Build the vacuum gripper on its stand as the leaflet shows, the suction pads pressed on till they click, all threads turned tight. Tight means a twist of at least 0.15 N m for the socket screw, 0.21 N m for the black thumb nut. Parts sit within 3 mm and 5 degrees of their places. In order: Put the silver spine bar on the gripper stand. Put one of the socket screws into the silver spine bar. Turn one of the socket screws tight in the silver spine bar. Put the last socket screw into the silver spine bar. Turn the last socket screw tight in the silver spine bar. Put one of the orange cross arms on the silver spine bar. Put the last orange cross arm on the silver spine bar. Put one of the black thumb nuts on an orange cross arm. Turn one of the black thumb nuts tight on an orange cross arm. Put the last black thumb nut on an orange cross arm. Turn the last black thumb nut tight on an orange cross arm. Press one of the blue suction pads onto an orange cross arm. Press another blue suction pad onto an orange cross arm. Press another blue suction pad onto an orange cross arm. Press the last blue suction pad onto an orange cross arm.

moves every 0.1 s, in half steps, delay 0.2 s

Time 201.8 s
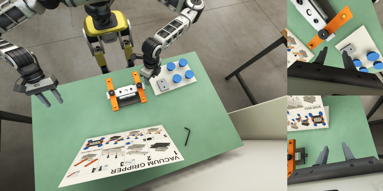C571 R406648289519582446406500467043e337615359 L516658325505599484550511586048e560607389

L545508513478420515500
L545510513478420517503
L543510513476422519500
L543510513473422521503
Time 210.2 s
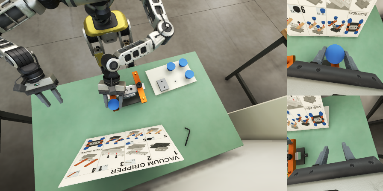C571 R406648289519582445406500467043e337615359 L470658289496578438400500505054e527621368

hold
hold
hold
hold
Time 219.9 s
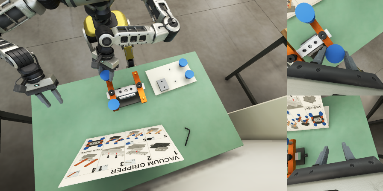C571 R406648289519582446406500467043e337615359 L458652326483594471415500552054e533617369

L500504498
L500508498500500498500
L500510500
L500510500
L500510500
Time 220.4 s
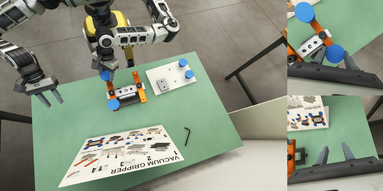C571 R406648289519582446406500467043e337615359 L458653326483594471415501552054e532617369

L500512500
L500512500
L500510500
L500510500
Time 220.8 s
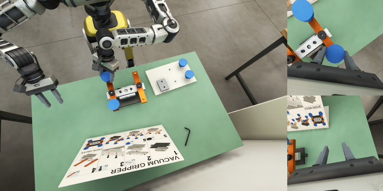C571 R406648289519582446406500467043e337615359 L458656326483594471415501552054e532618369

L500510500
L500510500
L500510500
L502510500
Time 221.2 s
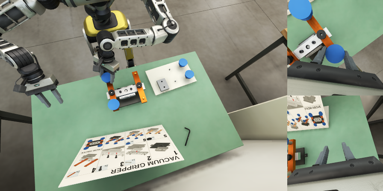C571 R406648289519582446406500467043e337615359 L458658326483594471415501552054e533619370

L502516500
L500520500
L502524500
L502528500
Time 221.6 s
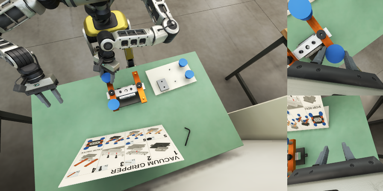C571 R406648289519582446406500467043e337615359 L458658326483594470415501552054e533620370

L500500498500500500500
L500500498502500498500
hold
hold
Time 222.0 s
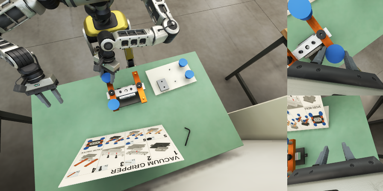C571 R406648289519582446406500467043e337615359 L458658326483594470415501552054e533620370

hold
hold
L500496500
L500494500
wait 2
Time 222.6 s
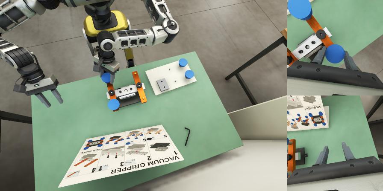C571 R406648289519582446406500467043e337615359 L458658326483594471415501552054e533620370

L500500500
hold
hold
hold
L500500500500500500513
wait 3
L500492502
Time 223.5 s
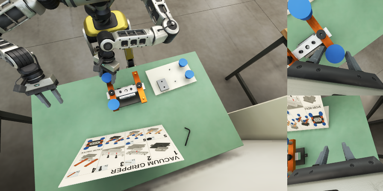C571 R406648289519582446406500467043e337615359 L458658326483594471415501552067e533620370

L500470500
L508452499500498498500
L528444503500492498500
L553450508500484498500
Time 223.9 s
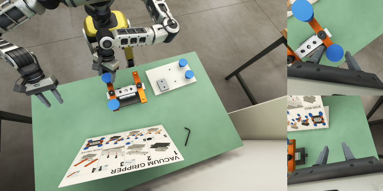C571 R406648289519582446406500467043e337615359 L458654326483594470415501552067e533618369

L581472514500478496500
L599494516500474496500
L605508517498472496500
L607516517498470496500
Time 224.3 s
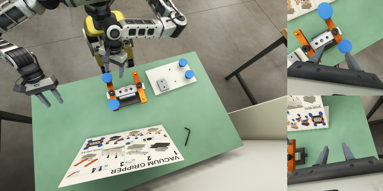C571 R406648289519582446406500467043e337615359 L472645328489594469409503541067e540613372

L605518519497468496500
L605518517495466495500
L603518516495466495500
L601516516494466497500
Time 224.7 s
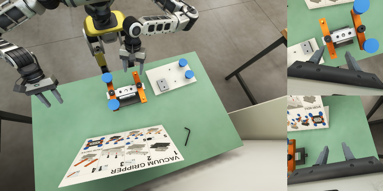C571 R406648289519582446406500467043e337615359 L493648331498594465402506521067e555614384

L599516516492466497500
L599516516492466497500
L599516516492466497500
L601516516490466497500
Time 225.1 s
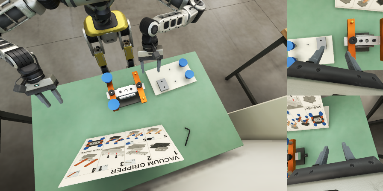C571 R406648289519582446406500467043e337615359 L518652335511591461401509491067e566616399

L603516516488468497500
L603516518486468496500
L603516518486468498500
L605518517486470498503
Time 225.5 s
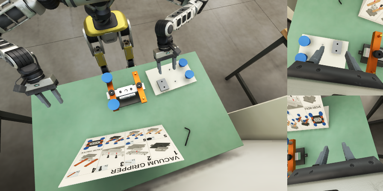C571 R406648289519582446406500467043e337615359 L538655338522589459405509469067e572616415

L605520517486474498500
L601522516486476498500
L597528518488478499500
L583532516490482501500
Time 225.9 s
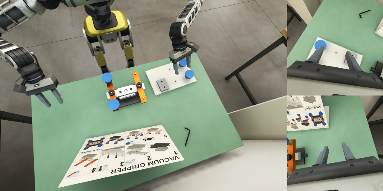C571 R406648289519582446406500467043e337615359 L563660342533583456416505446070e576615430

L555534511492488499500
L528528505496494500500
L510514501498498500500
hold
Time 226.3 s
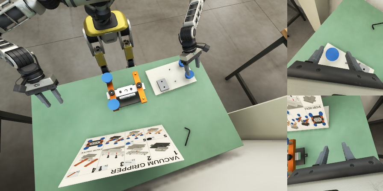C571 R406648289519582446406500467043e337615359 L579667345539580454423501436070e576614439

hold
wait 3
L498500498
hold
hold
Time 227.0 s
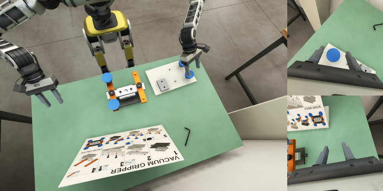C571 R406648289519582446406500467043e337615359 L580668345539580454424500436070e576614439

hold
L500524502
L500546502e500502496
L500552502500498500500e499508490
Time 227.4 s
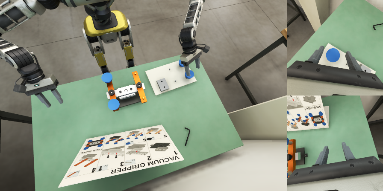C571 R406648289519582446406500467043e337615359 L579668344539579454424500436070e576615439

L502544500
L500538502
L500526500
L500514500
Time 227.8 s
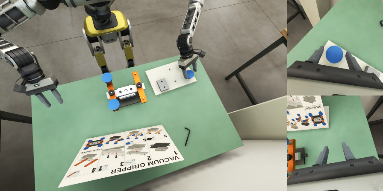C571 R406648289519582446406500467043e337615359 L579679345540580454424500435070e576617438

hold
L500500502
L500500502500500500460
L500500500500500500460
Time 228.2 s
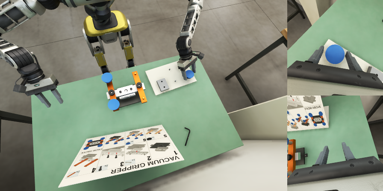C571 R406648289519582446406500467043e337615359 L579682345540580454424500435070e575618437

L500500500500500500460
L500500500500500500490
L500500500500500500490
L500500500500500500490
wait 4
L500480500
L496458498500502500500
L476444483500508500500
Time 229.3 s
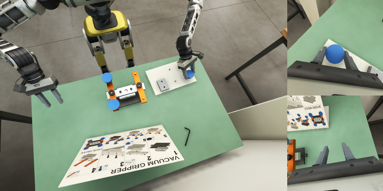C571 R406648289519582446406500467043e337615359 L579682345539580454424500435054e575618437

L452442468500516500500
L431448455500522500500
L420456448500526500500
L414464443500530500500
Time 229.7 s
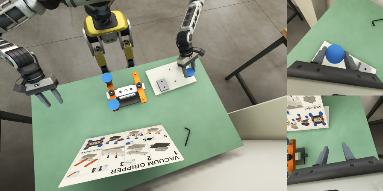C571 R406648289519582446406500467043e337615359 L574671342536580452420500440054e576616436

L410468443500532500500e493504441
L410470443500534500500
L410470445500534502500
L410470445500534502500
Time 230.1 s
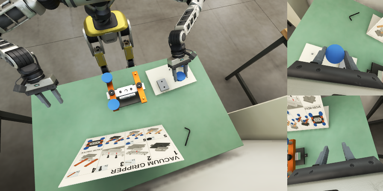C571 R406648289519582446406500467043e337615359 L555662330525580445409500459054e574618424

L410470445500534500500
L410470445500534500500
L410470445500532500500
L410472447500530500500e466490431
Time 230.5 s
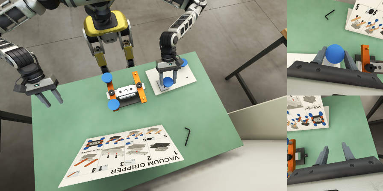C571 R406648289519582446406500467043e337615359 L535656318510580441401500484054e570619410

L412474447498528502500e462486433
L419482452498522502500
L432492460500516500500
L461508475500508500500
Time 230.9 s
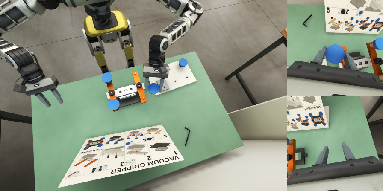C571 R406648289519582446406500467043e337615359 L515650306495580440400500507054e562617394

L487520492
hold
L500504500
hold
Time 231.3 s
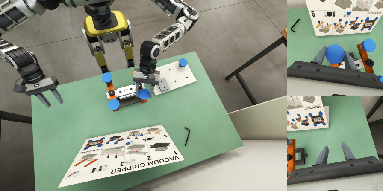C571 R406648289519582446406500467043e337615359 L505651300491580441401500515054e557618387

L500500500
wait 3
L502500500
hold
hold
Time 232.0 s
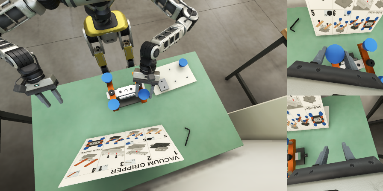C571 R406648289519582446406500467043e337615359 L506652300491580440401500515054e557618387

hold
L500502500
L498506500
L498510500
L498512500
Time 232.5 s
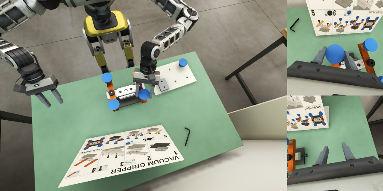C571 R406648289519582446406500467043e337615359 L506652300491580440401500515054e557618387

L500512500
L500512500
L500512500
L500514502
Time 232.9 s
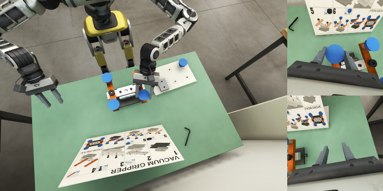C571 R406648289519582446406500467043e337615359 L506654300491580440401500515054e557620387

L500512502
L500510502
L498510500
L498512500500500500500
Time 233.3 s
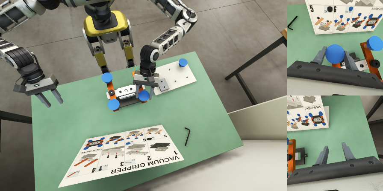C571 R406648289519582446406500467043e337615359 L506657300491580440401500514054e557621388

L500516502
L500520502
L500526500
L500530502504500500500
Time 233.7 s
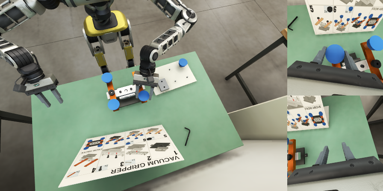C571 R406648289519582446406500467043e337615359 L506657300492579439401501515054e557621388

L500534502
L500500500504500500500
hold
hold
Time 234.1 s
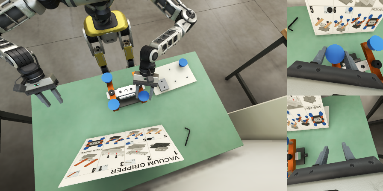C571 R406648289519582445406500467043e337615359 L506658300492578438401501515054e557622388

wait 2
L500500500500500502500
L500500502502500502500
L500496502
L500494502
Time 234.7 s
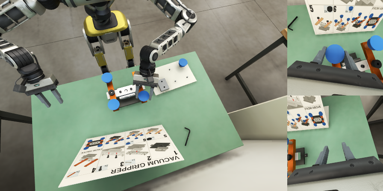C571 R406648289519582446406500467043e337615359 L506658300492579439401501515054e557622388

hold
hold
L500498502
hold
hold
hold
L500500500
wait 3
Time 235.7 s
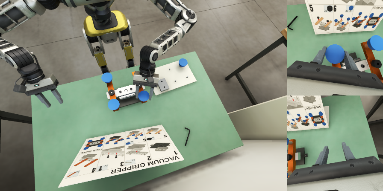C571 R406648289519582446406500467043e337615359 L506658300492580440401501515054e556621388

L500500500500500500513
hold
hold
hold
L500496500
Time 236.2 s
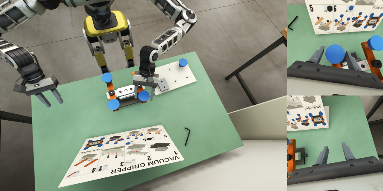C571 R406648289519582446406500467043e337615359 L506658300492580440401501515067e556621388

L500478502
L503458504502500502500
L518454518504492502500
L534462534507482505500
L552484553511474505500
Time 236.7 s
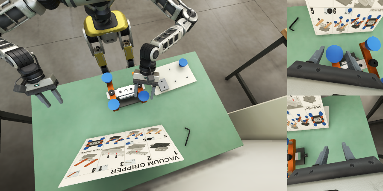C571 R406648289519582446406500467043e337615359 L506653300491580440401500515067e557619388

L565504566513466508500
L566516568515462508500
L561518564513462506500
L557520559514462504500
